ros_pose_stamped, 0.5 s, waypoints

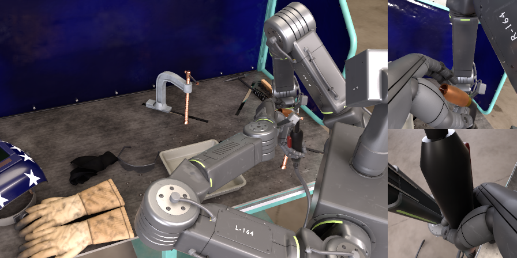R 180 -307 1120, -79 4 -62, 43 74 -51, 0, tips 13 33 103, 19 44 104, 6 47 104, -8 37 46, -18 35 43. L 245 -195 1319, -51 -73 -46, -71 66 -26, 47, tips 13 -9 105, 20 -68 106, 5 -68 105, -8 -34 55, -18 -33 49. Camera 180 677 1913, 26 -74 -62, -93 -37 5
right_pose: {position: {x: 0.1800, y: -0.3068, z: 1.1200}, orientation: {x: -0.329, y: -0.837, z: 0.141, w: 0.414}}
right_gripper: {position: 0.0001}
right_thumb: {thumb_x: 0.0128, thumb_y: 0.0327, thumb_z: 0.1025}
right_index: {index_x: 0.0190, index_y: 0.0435, index_z: 0.1037}
right_middle: {middle_x: 0.0058, middle_y: 0.0472, middle_z: 0.1042}
right_ring: {ring_x: -0.0082, ring_y: 0.0366, ring_z: 0.0462}
right_little: {little_x: -0.0183, little_y: 0.0348, little_z: 0.0428}
left_pose: {position: {x: 0.2446, y: -0.1947, z: 1.3189}, orientation: {x: 0.278, y: -0.808, z: 0.305, w: 0.420}}
left_gripper: {position: 0.0465}
left_thumb: {thumb_x: 0.0129, thumb_y: -0.0090, thumb_z: 0.1047}
left_index: {index_x: 0.0200, index_y: -0.0681, index_z: 0.1058}
left_middle: {middle_x: 0.0054, middle_y: -0.0682, middle_z: 0.1055}
left_ring: {ring_x: -0.0084, ring_y: -0.0343, ring_z: 0.0546}
left_little: {little_x: -0.0176, little_y: -0.0326, little_z: 0.0495}

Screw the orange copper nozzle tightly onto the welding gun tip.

right_pose: {position: {x: 0.1802, y: -0.3070, z: 1.1216}, orientation: {x: -0.328, y: -0.838, z: 0.144, w: 0.412}}
right_gripper: {position: 0.0000}
right_thumb: {thumb_x: 0.0138, thumb_y: 0.0501, thumb_z: 0.0953}
right_index: {index_x: 0.0178, index_y: 0.0376, index_z: 0.1014}
right_middle: {middle_x: 0.0038, middle_y: 0.0294, middle_z: 0.0912}
right_ring: {ring_x: -0.0086, ring_y: 0.0362, ring_z: 0.0466}
right_little: {little_x: -0.0177, little_y: 0.0340, little_z: 0.0435}
left_pose: {position: {x: 0.2564, y: -0.1771, z: 1.3296}, orientation: {x: 0.278, y: -0.808, z: 0.305, w: 0.420}}
left_gripper: {position: 0.0459}
left_thumb: {thumb_x: 0.0126, thumb_y: -0.0101, thumb_z: 0.1049}
left_index: {index_x: 0.0198, index_y: -0.0684, index_z: 0.1058}
left_middle: {middle_x: 0.0054, middle_y: -0.0684, middle_z: 0.1054}
left_ring: {ring_x: -0.0084, ring_y: -0.0343, ring_z: 0.0549}
left_little: {little_x: -0.0170, little_y: -0.0327, little_z: 0.0491}
